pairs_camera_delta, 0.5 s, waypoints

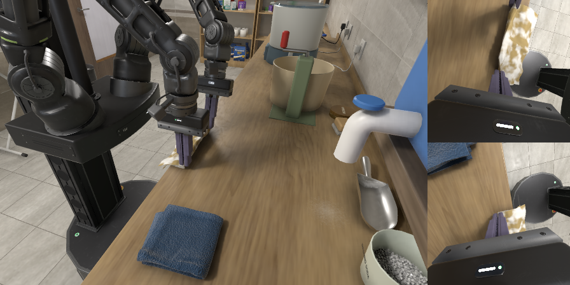R -73 44 611, -3 82 58, -95 -21 25, 2. L -14 -59 753, -12 93 34, -95 -21 25, 2. Camera 1296, 2 -82 -58

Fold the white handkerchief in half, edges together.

R: position x=+70 y=+20 z=-15 rotation rx=+0.0 ry=+0.3 rz=-0.4 grip=+2 | L: position x=+70 y=+21 z=-15 rotation rx=-0.2 ry=+0.2 rz=-0.4 grip=-1
